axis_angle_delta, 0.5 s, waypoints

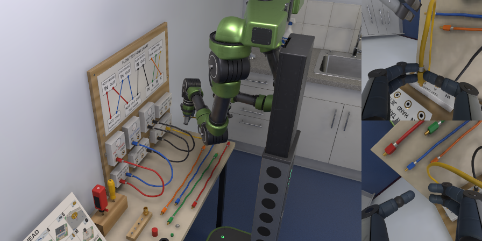R 287 -275 986, 33 9 -94, 47 85 24, 24, tips 0 -21 130, 12 20 131, -12 20 131. L 400 -179 1053, 15 -51 -85, -3 85 -52, 6, tips 0 11 125, 12 -12 131, -12 -13 131. Base. Camera -260 1354 2106, 36 -76 -54, -91 -42 -1

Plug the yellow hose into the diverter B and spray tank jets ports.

right position: -3.0 2.2 -8.1; rotation: -0.03 0.04 -1.00 11.2; gripper: 2.4; thumb: 0.0 0.0 0.0; index: 0.0 0.0 0.0; middle: 0.0 0.0 0.0
left position: 9.0 -7.4 -0.1; rotation: 0.87 -0.40 -0.30 12.4; gripper: 0.0; thumb: 0.0 -1.5 -0.9; index: 0.0 1.6 -1.1; middle: 0.0 1.7 -1.0
base: 0.0 0.0 0.0
